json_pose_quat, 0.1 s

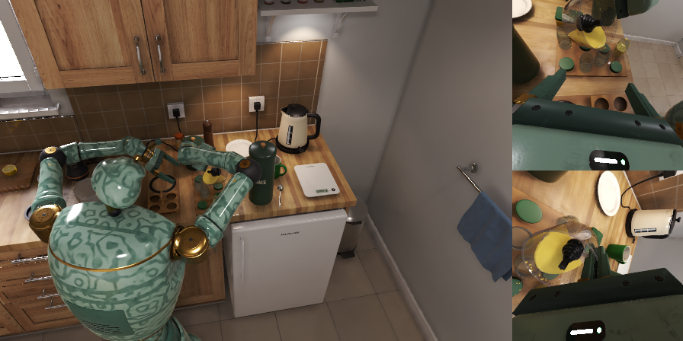R 605 -178 167, 66 -33 -67, 59 -32 74, 3. L 529 -8 135, 7 -78 -62, -99 -12 5, 110. Base. Camera -591 -523 1215, 74 10 -67, 16 -99 2
{"right": {"position": [0.605, -0.178, 0.167], "rotation": [0.345, 0.782, 0.472, 0.217], "gripper": 0.003}, "left": {"position": [0.529, -0.008, 0.135], "rotation": [0.303, 0.683, -0.588, 0.309], "gripper": 0.110}, "base": [0.000, 0.000, 0.000]}

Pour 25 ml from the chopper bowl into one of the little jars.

{"right": {"position": [0.604, -0.177, 0.168], "gripper": 0.000}, "left": {"rotation": [0.304, 0.682, -0.589, 0.309]}}
